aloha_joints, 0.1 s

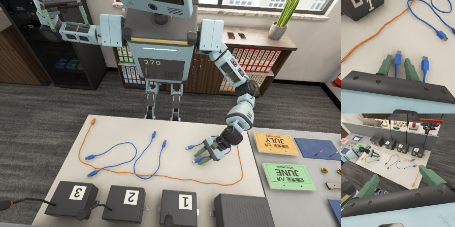R joints 50 88 46 128 -55 94 20, 283 -333 521, 64 44 -63, 58 -82 2, 110. L joints 60 50 -47 88 -88 52 -51, 556 242 16, 31 -65 -70, -90 -43 1, 36. Torso joints 428. Base. Camera 910 99 789, -64 -2 -77, -8 100 3
[1.042, 0.864, -0.829, 1.531, -1.532, 0.899, -0.890, 0.33, 0.880, 1.540, 0.798, 2.238, -0.953, 1.636, 0.347, 1.00, 0.428, 0.000, 0.000, 0.000]

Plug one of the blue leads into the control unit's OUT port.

[1.043, 0.864, -0.828, 1.528, -1.530, 0.901, -0.894, 0.00, 0.880, 1.540, 0.798, 2.238, -0.953, 1.636, 0.347, 1.00, 0.428, 0.000, 0.000, 0.000]
